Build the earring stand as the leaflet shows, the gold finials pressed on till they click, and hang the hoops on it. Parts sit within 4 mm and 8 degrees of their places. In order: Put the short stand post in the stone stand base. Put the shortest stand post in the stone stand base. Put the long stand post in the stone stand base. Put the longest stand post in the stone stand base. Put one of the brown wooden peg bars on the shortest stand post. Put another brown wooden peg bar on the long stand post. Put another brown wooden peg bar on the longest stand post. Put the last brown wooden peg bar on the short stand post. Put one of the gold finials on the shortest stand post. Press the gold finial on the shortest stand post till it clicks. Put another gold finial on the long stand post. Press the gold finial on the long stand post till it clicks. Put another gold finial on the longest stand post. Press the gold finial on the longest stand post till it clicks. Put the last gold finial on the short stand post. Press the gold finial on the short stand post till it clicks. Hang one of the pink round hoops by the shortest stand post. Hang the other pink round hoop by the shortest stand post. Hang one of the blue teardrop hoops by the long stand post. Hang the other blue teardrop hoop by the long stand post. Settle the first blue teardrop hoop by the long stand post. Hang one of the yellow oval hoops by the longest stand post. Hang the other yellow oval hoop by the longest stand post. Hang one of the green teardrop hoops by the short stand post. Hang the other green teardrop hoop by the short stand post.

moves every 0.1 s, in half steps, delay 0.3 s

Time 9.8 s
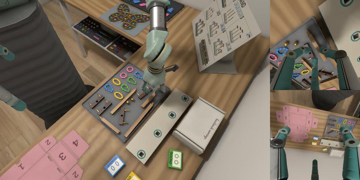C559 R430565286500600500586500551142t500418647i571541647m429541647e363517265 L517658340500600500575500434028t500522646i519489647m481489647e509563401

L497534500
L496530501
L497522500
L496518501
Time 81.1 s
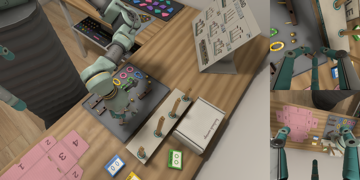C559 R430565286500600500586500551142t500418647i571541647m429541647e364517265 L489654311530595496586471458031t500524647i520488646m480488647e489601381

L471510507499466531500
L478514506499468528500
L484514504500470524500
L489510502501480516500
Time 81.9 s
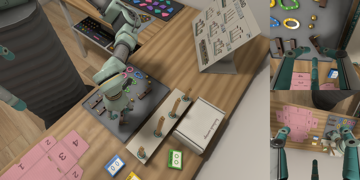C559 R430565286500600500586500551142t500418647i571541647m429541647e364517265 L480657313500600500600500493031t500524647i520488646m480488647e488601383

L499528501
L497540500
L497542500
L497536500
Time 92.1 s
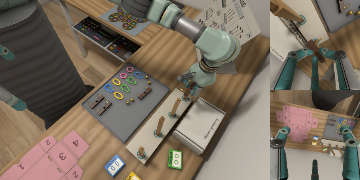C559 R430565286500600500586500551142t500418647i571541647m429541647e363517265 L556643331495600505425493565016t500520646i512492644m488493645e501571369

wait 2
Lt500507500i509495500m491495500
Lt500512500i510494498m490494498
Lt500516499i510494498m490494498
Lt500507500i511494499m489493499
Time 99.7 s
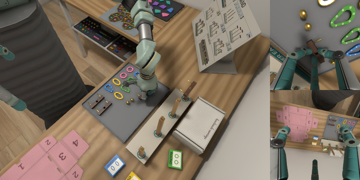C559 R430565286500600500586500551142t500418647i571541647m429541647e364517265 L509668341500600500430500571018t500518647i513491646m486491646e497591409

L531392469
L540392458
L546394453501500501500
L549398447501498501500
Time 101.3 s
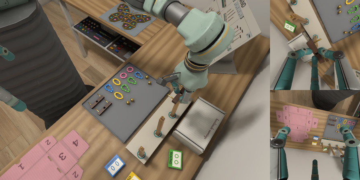C559 R430565286500600500586500551142t500418647i571541647m429541647e364517265 L538619311499600500424500565018t500518647i513491646m486491646e504568374

hold
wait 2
L493496501
hold
hold
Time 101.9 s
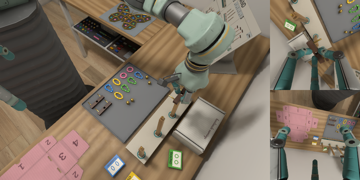C559 R430565286500600500586500551142t500418647i571541647m429541647e364517265 L538619311500600500423500564018t500518647i513491646m486491646e504568373

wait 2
L496498501
L496502501500500503500
L496506501
L497508503501500504500
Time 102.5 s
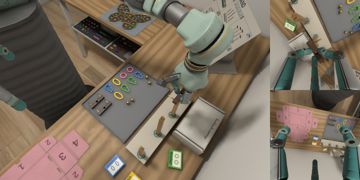C559 R430565286500600500586500551142t500418647i571541647m429541647e364517265 L538619311500600500423500564018t500518647i513491646m486491646e504568373

L496510501501500504500
L497510503501500504500
L496510501500500506500
L497510503
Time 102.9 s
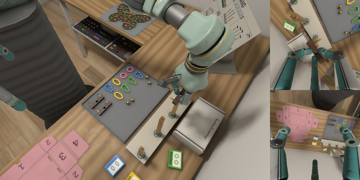C559 R430565286500600500586500551142t500418647i571541647m429541647e364517265 L538620311498600500423499564018t500518647i513491646m486491646e503568373

L496510501
L497508503501500501500
L496508501
L496508501
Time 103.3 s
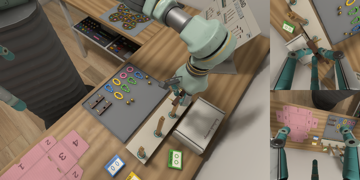C559 R430565286500600500586500551142t500418647i571541647m429541647e364517265 L538623311495600500423496564018t500518647i513491646m486491646e503569371

L496508501
L496510501
L496510501
L496510501
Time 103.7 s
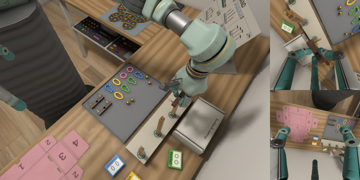C559 R430565286500600500586500551142t500418647i571541647m429541647e364517265 L538625311495600501423495564018t500518647i513491646m486491646e502570370

L494508503
L494508503
hold
L497502503
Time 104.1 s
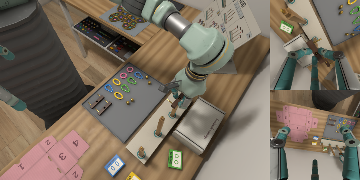C559 R430565286500600500586500551142t500418647i571541647m429541647e364517265 L538627311495600501423495564018t500518647i513491646m486491646e502571370

hold
hold
hold
Lt500515500i512493500m488493500
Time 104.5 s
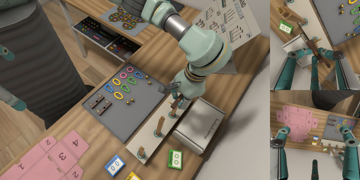C559 R430565286500600500586500551142t500418647i571541647m429541647e364517265 L538629311495600501423495564018t500518647i513491646m486491646e501571370

Lt500517498i510494498m490494498
Lt500515497i510494498m490494498
Lt500506499i506497500m494497500
Lt500497501i502500502m498500502
Lt500494502i500501502m501501502
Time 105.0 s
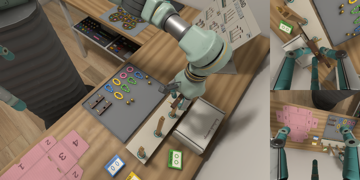C559 R430565286500600500586500551142t500418647i571541647m429541647e364517265 L538629311495600501423495564033t500528646i520488646m480488645e501571370

Lt500494501i498502501
Lm502501501
Lt500498500
hold
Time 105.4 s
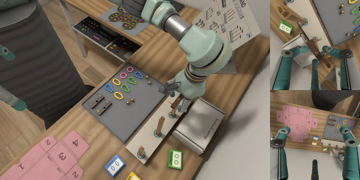C559 R430565286500600500586500551142t500418647i571541647m429541647e364517265 L538629311495600501423495564043t500531646i525485646m475485646e501571370

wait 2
L493476501t500497499i497502499m504503498
L489456502t500486495i482511492m519511491
L472440502t500495499i494504498m507505498
L449442503t500484493i481511489m519512489
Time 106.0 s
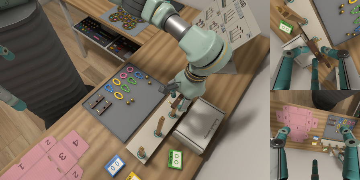C559 R430565286500600500586500551142t500418647i571541647m429541647e364517265 L538629311495600501423495564037t500527646i523487646m477486647e501571370

L418464505t500506503i508495504m491495504
L396490508500502500500m490494505
L379516510
L375532511500502500500
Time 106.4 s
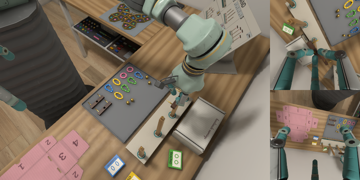C559 R430565286500600500586500551142t500418647i571541647m429541647e364517265 L534621312495600501423496564005t500514642i508495640m493496640e503569373

L374542510
L376548513499500499500
L376552513e486544518
L378556514e483548511
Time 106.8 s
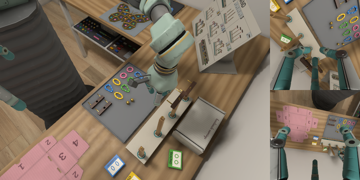C559 R430565286500600500586500551142t500418647i571541647m429541647e363517265 L515623313496600501424496565030t500523646i520489646m480489647e504572381

L380558514e480550505
L382560516500500500500e477550499
L385562516499500499500
L387564516
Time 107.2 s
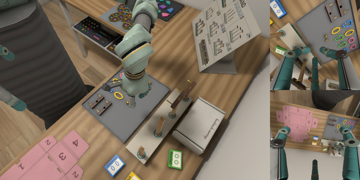C559 R430565286500600500586500551142t500418647i571541647m429541647e364517265 L495633316497600500424497565031t500524646i520488646m480488647e503578386

L393568516499500499500
L400572515500500497500
L416572514
L433568512502498496500
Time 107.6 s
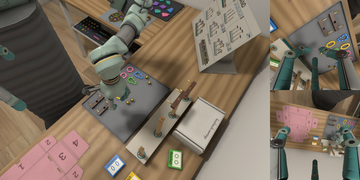C559 R430565286500600500586500551142t500418647i571541647m429541647e364517265 L477643318498600500424498565031t500524646i520488646m480488647e499586386

L459546508500498497500
hold
L493504501
hold
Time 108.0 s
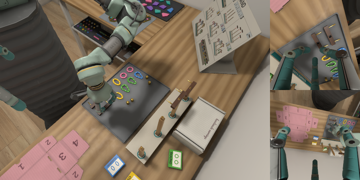C559 R430565286500600500586500551142t500418647i571541647m429541647e364517265 L463656321499600500424499564031t500524646i520488646m480488647e494595385

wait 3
L499498501
hold
hold
L499496501
hold
hold
L499512501e490514501
L497526503e483524505
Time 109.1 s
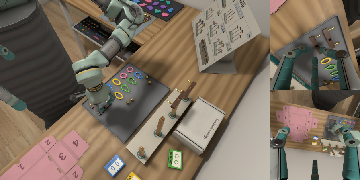C559 R430565286500600500586500551142t500418647i571541647m429541647e364517265 L462658321500600500423500564031t500524646i520488646m480488647e492597385

L497538503e478528506
L496538501
L499536501
L497530500
L497524500
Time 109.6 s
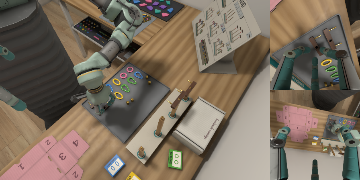C559 R430565286500600500586500551142t500418647i571541647m429541647e364517265 L462661321500600500423500564031t500524646i520488646m480488647e490600386

L497518500
hold
L497504503
hold
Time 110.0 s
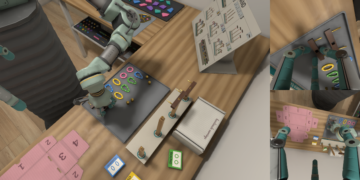C559 R430565286500600500586500551142t500418647i571541647m429541647e364517265 L462667321500600500423500564031t500524646i520488646m480488647e488603387

hold
hold
Lt500494500i495503500m505503500
hold
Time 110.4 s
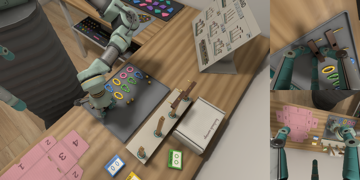C559 R430565286500600500586500551142t500418647i571541647m429541647e364517265 L462669321500600500423500564031t500524646i520488646m480488647e487604387

hold
Lt500496500i497502500m504502499
Lt500494499i496503500m505503499
Lt500492498i495504500m505504498
Lt500491498i495506500m505506499
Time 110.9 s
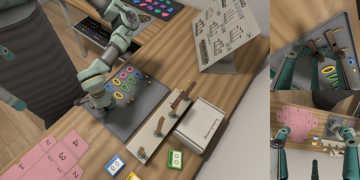C559 R430565286500600500586500551142t500418647i571541647m429541647e364517265 L462669322500600500423500564023t500520647i516490646m484490647e487604387

Lt500490497i495507499m503507498
Lt500490495i497507497
hold
hold
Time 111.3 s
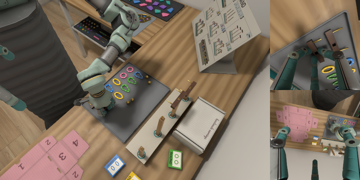C559 R430565286500600500586500551142t500418647i571541647m429541647e364517265 L462669322500600500423500564018t500518648i514491648m486490647e487604387

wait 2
L497480500
L501462499
L510436493
L525422488501502501500
L542410478
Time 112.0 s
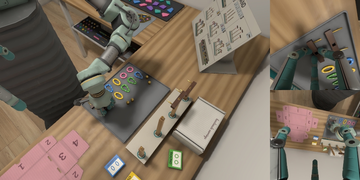C559 R430565286500600500586500551142t500418647i571541647m429541647e364517265 L462668322500600500423500564018t500518647i514491647m487491647e487604387

L558406472
L570408464
L577410463501500501500
L583414460e526446469
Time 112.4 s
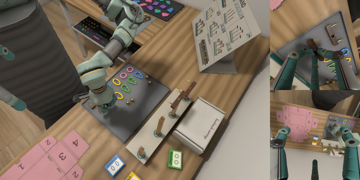C559 R430565286500600500586500551142t500418647i571541647m429541647e364517265 L467655319499600500424499565015t500516646i513492647m487492647e492597385

L584414459e520448466
L586416457e516450461
L586414457e513448458
L586416457500500497500
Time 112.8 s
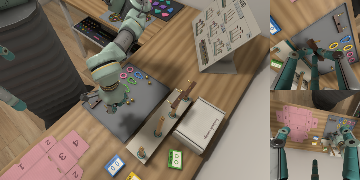C559 R430565286500600500586500551142t500418647i571541647m429541647e364517265 L480641312498600501424498565015t500515646i513492647m487492647e498586381

L586418457
L587418456
L590420456
L591424455
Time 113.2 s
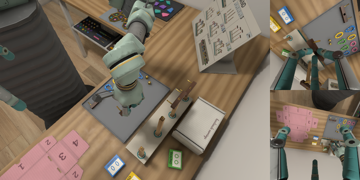C559 R430565286500600500586500551142t500418647i571541647m429541647e364517265 L495628305499600501424498565015t500515646i513492647m487492647e501578375

L590432456497500497500
L581452461
L565472468
L539488481
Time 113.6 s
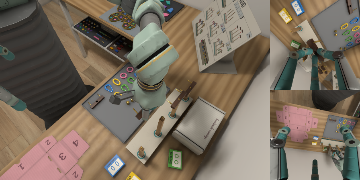C559 R430565286500600500586500551142t500418647i571541647m429541647e364517265 L510615297499600501424498565015t500515646i513492647m487492647e501569367

hold
L503496500
hold
hold
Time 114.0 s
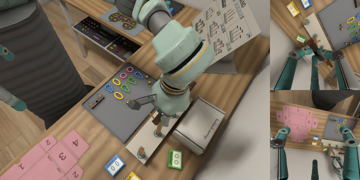C559 R430565286500600500586500551142t500418647i571541647m429541647e364517265 L521611291499600500424499565015t500515646i513492647m487492647e498563358

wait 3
L494496503
hold
hold
L494496503
hold
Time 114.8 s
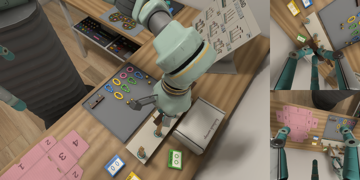C559 R430565286500600500586500551142t500418647i571541647m429541647e364517265 L521611291500600500424500565015t500515646i513492647m487492647e498563357

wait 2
L496494504496498493500
L494492505491498484500e505520520
L493492507486498475500
L493492507480500472500
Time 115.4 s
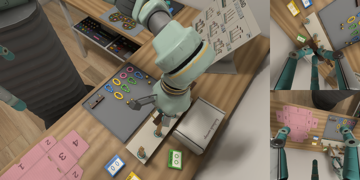C559 R430565286500600500586500551142t500418647i571541647m429541647e364517265 L521611291500600500424500565015t500515646i513492647m487492647e498563358

L493492507479500471500
L493490507476500471500
L490490507474500472500
L488492508473502473500
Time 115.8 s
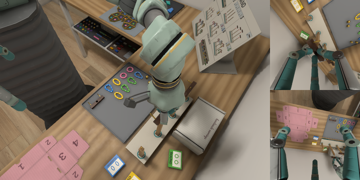C559 R430565286500600500586500551142t500418647i571541647m429541647e364517265 L521610292513599492424515563015t500515646i513492647m487492647e500567364

L487496506474502475500
L490498507477502478500
hold
L494496503492500494500
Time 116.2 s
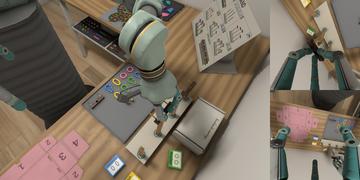C559 R430565286500600500586500551142t500418647i571541647m429541647e364517265 L520609292528593477429536560015t500515646i513492647m487492647e502571373

hold
hold
hold
L496500501
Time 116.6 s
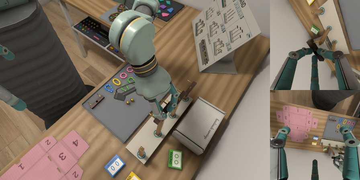C559 R430565286500600500586500551142t500418647i571541647m429541647e364517265 L520609293535588469432547557015t500515646i513492647m487492647e503575379

L496504501
L496506501
L496508501
L497510500
L497510500
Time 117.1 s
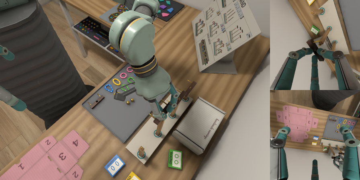C559 R430565286500600500586500551142t500418647i571541647m429541647e364517265 L520610293535588469432547556015t500515646i513492647m487492647e503575379

L497510500
L496510501
L496510501
L496510501
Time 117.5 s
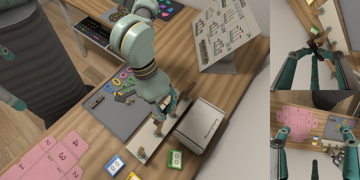C559 R430565286500600500586500551142t500418647i571541647m429541647e364517265 L520612292535588469432547556015t500515646i513492647m487492647e502576379

L497510500
L496510501
L497510503
L497510503
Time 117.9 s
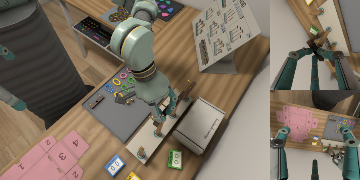C559 R430565286500600500586500551142t500418647i571541647m429541647e364517265 L520614292535588469432547556015t500515646i513492647m487492647e502577379

L499510501
L497508500
L497508500
L496508501
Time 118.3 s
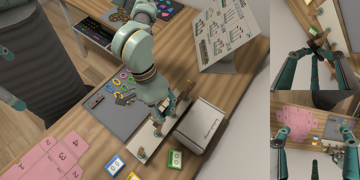C559 R430565286500600500586500551142t500418647i571541647m429541647e364517265 L520617293535588469432547556015t500515646i513492647m487492647e502578380

L496506501
hold
L496500501
L496498501
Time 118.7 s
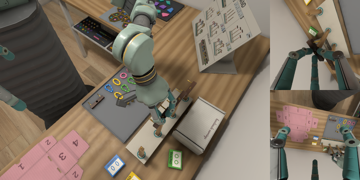C559 R430565286500600500586500551142t500418647i571541647m429541647e364517265 L520619292535588469432547556015t500515646i513492647m487492647e501579380

hold
hold
Lt500511500i509495500m490494500
Lt500518499i511493499m490494498
Lt500517498i510494498m490494498
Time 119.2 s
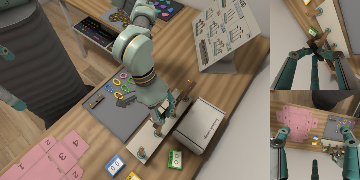C559 R430565286500600500586500551142t500418647i571541647m429541647e364517265 L520619292535588469432547556015t500515646i513492647m487492647e501580380

Lt500509500i508495500m492495500
Lt500498501i503499501m497499501
Lt500495502i500501501
Lt500495501m501502501
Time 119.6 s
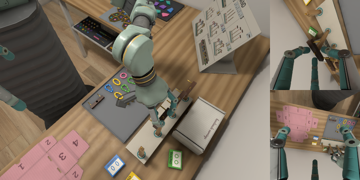C559 R430565286500600500586500551142t500418647i571541647m429541647e364517265 L520619292535588469432547556037t500530645i521487646m479487645e501580380

hold
hold
hold
hold
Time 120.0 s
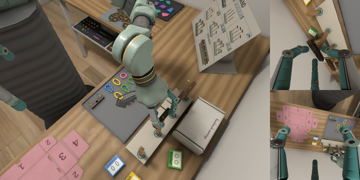C559 R430565286500600500586500551142t500418647i571541647m429541647e364517265 L520619292535588469432547556039t500528646i524486646m476486646e501580380

L494476503t500498500i497502499m504502499
L488460505500498500500t500485494i482511491m519511491
L472452514501496504500t500497499i495503498m505503498
L453464526507494510500t500485494i482511491m519511490
L430490539509494516500t500506504i508495505m491495505
L413516547512496519500
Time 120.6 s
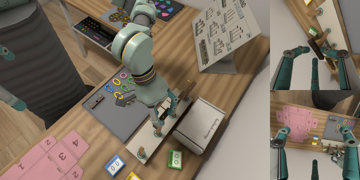C559 R430565286500600500586500551142t500418647i571541647m429541647e364517265 L519617293535588469432547556028t500523645i519489645m481489645e502579380

L401538552513500520500i512493506
L397550553515502522500t500504501
L398556555515502522500
L398560555515502519500e490530512
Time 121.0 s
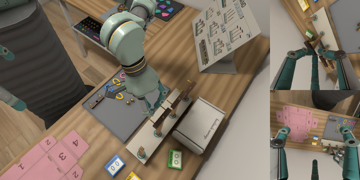C559 R430565286500600500586500551142t500418647i571541647m429541647e364517265 L510614298530592474427540556020t500520646i515491644m485492645e503576381

L397562553515504519500
L394564553513504518500
L396564552513504518500
L396566552513504515500
